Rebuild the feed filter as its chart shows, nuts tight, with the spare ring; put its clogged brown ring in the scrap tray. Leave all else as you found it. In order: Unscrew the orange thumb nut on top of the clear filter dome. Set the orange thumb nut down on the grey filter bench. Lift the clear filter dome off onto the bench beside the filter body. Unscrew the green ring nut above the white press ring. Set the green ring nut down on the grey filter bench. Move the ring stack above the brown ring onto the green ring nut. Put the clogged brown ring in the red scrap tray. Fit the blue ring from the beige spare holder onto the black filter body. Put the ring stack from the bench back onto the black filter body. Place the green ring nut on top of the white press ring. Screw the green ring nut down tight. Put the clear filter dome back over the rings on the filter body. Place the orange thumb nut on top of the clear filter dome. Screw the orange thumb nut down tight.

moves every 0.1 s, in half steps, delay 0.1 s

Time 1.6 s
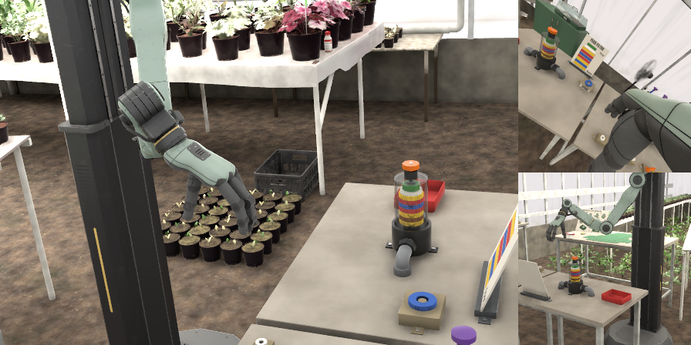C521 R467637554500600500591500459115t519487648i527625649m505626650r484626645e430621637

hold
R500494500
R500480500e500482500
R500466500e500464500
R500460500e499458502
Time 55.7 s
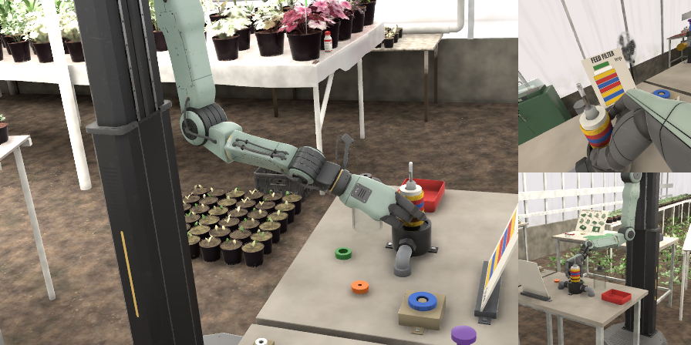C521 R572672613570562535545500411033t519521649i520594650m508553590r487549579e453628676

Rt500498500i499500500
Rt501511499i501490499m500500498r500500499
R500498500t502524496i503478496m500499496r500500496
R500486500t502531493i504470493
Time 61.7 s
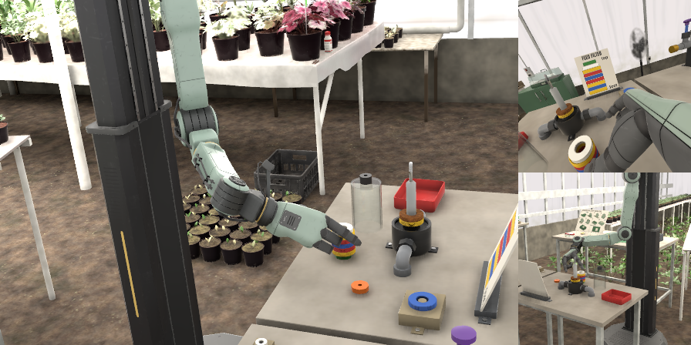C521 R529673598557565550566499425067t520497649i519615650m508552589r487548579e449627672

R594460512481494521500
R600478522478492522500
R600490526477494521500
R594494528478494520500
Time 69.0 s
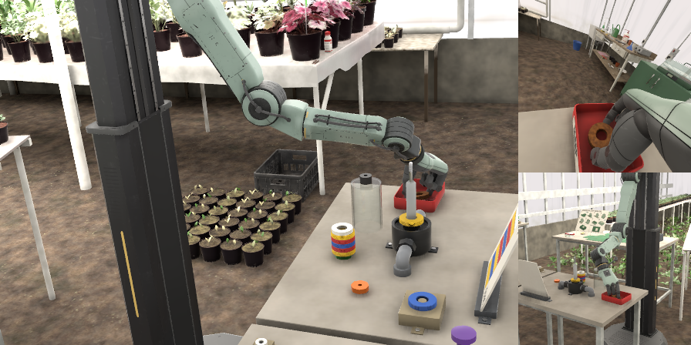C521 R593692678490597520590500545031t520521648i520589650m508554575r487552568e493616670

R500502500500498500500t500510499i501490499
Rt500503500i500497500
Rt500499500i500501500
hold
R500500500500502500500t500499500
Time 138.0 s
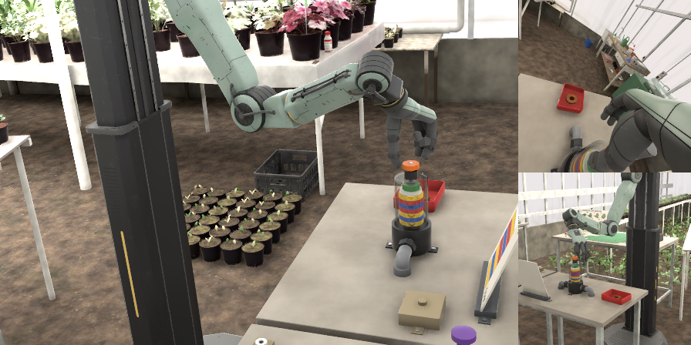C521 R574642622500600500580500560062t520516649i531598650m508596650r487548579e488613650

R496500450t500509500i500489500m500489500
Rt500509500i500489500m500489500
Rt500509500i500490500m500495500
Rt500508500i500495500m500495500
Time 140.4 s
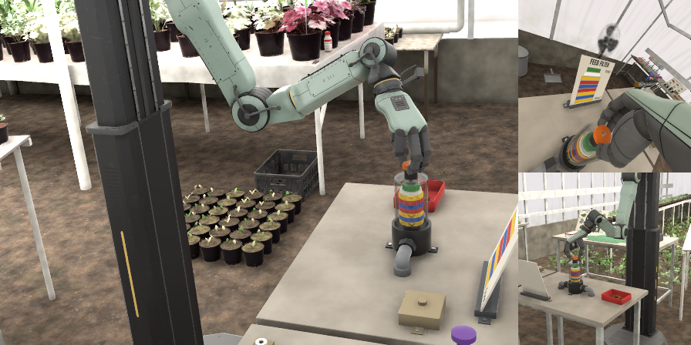C521 R573643614501600500515500401028t513532648i532578649m508578649r487552567e487619668

R501498498501572503500t513523494i497491498
R504498497499536502500t515522494
R502498497t516521495
R499498497502502501500t517520495i498492497
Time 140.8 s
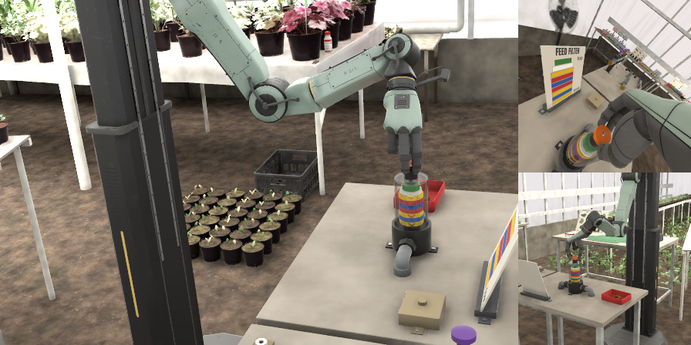C521 R573642614501600499476499403028t511532647i531578650m508579649r487552567e497613668

Rt518520495m499493497
Rt507511498i499496499m499496499
R499500497502500501500t495502499i500499500m500499500
R499500497t494500499i500501500m501500500
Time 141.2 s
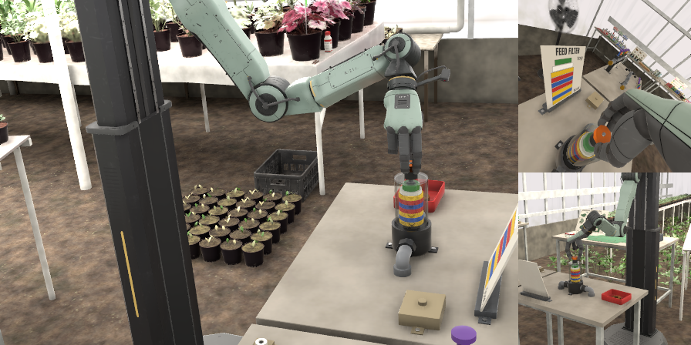C521 R573642614500600499476500403029t516531648i531579649m508579649r487552567e498613668

R499500497502502501500i500501500m501501499
Rt498500499i500501500
R500500500500502500500i500502500m500501500
Rt499497499i500505500m500504500
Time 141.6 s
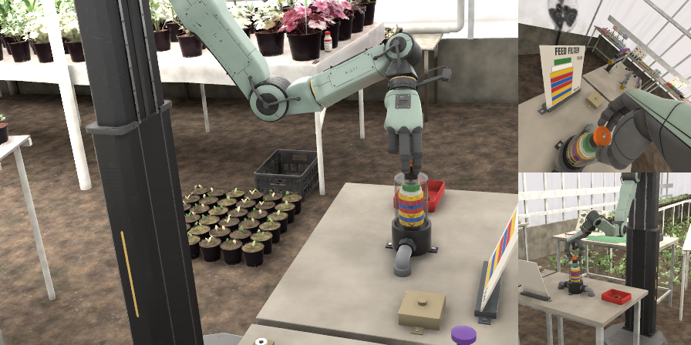C521 R573642614500600500475500403033t512528648i531580649m509581649r487552567e498612667

Rt503494501i500508501m500508501r500498505
R497500501500484500500t506490501i499510500m500511500r500498506
R498502499500448500500t506490501i499511500m500512500r500499506
R498502499500424500500t504490501i500511500m500511501r500499507
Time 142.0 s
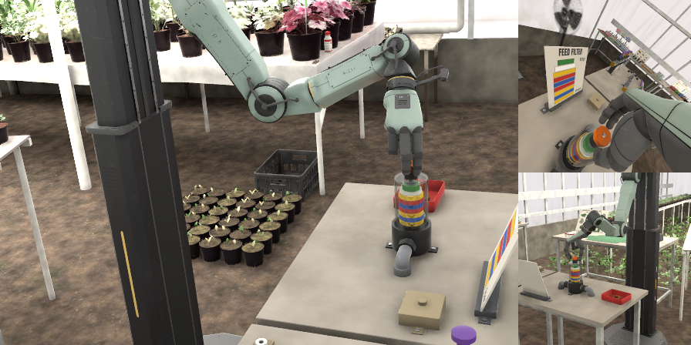C521 R573642614500600500485500401051t516521648i531590650m509590649r487550572e497613667

R497498501500418500500t502490500i500511500m499511500r500499506
R499498502500420500500t501490500i500510500m499510500r500499505
R500498500501430498500
R500486500501460498500m500503500
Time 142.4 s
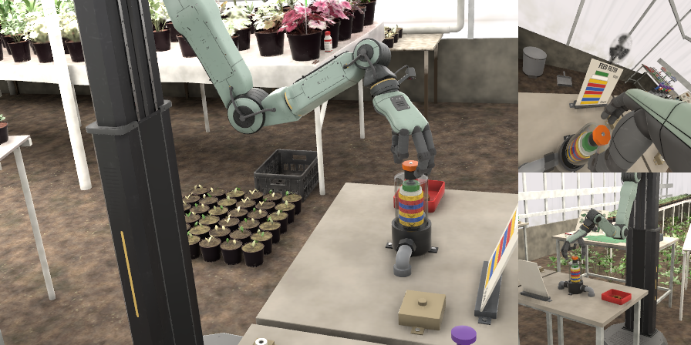C521 R573642614499600500544500410077t519508649i531604650m508604650r487548579e484620668

R496472503
R482458511500498500500
R466450520
R449446529
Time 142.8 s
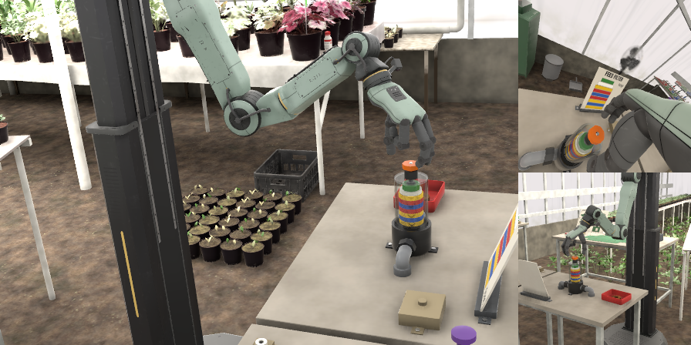C521 R570635615500600500554500416080t519506648i531605650m508606650r487548580e482620667

R437448534500500500500
R438452532
R448458528
R463470521
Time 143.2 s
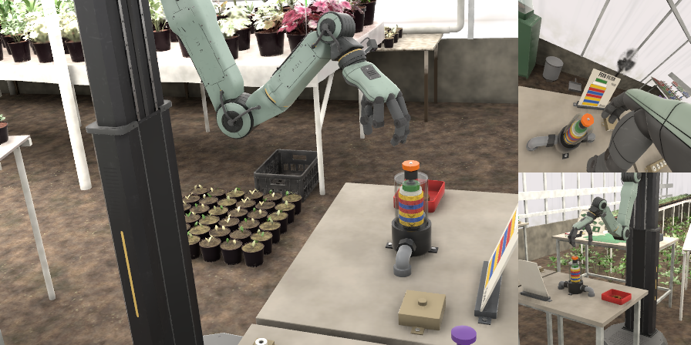C521 R558624622501600499554499416080t519506648i531605650m508606650r487548580e477622670

R477482512
R490492506
hold
R500500500
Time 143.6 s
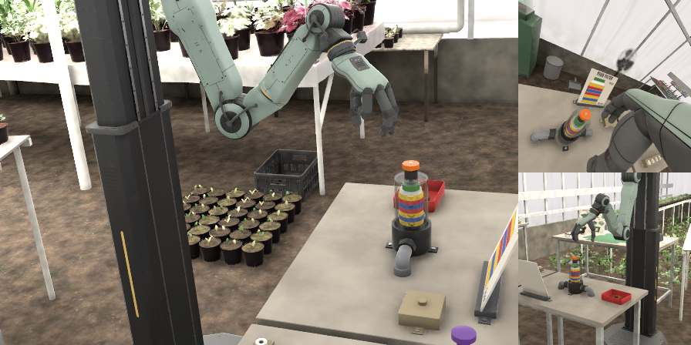C521 R554620624500600500554500416080t519506648i531605650m508606650r487548580e476623671

hold
hold
hold
hold
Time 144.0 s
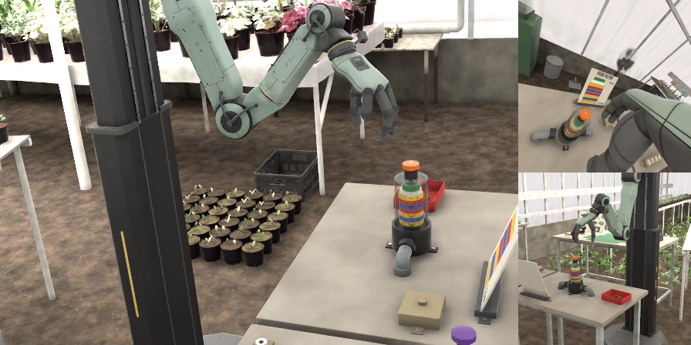C521 R554620624500600500554500416080t519506648i531605650m508606650r487548580e476623670

hold
hold
hold
hold
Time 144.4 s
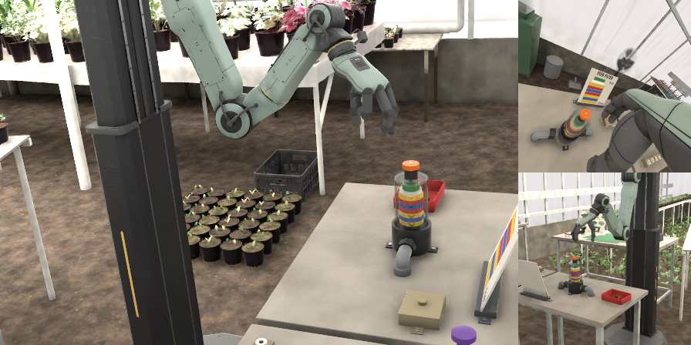C521 R554620624500600500554500416080t519506648i531605650m508606650r487548580e476623670

done
